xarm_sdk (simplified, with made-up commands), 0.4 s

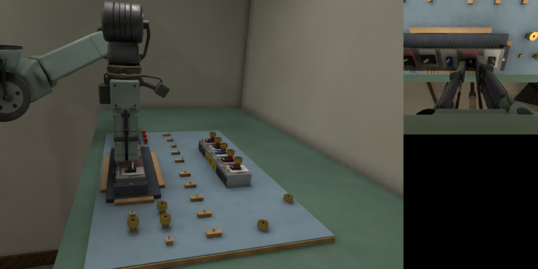R 427 -256 81, 0 0 -100, -37 -93 0, 20. Base. Camera 214 -783 292, 58 76 -29, 80 -60 5
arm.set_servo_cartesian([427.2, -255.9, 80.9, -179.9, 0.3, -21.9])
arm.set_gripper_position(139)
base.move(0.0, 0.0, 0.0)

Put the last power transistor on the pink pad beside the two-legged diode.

arm.set_servo_cartesian([427.2, -255.9, 79.9, -179.9, 0.2, -21.8])
arm.set_gripper_position(211)
base.move(-0.2, 0.0, 0.0)
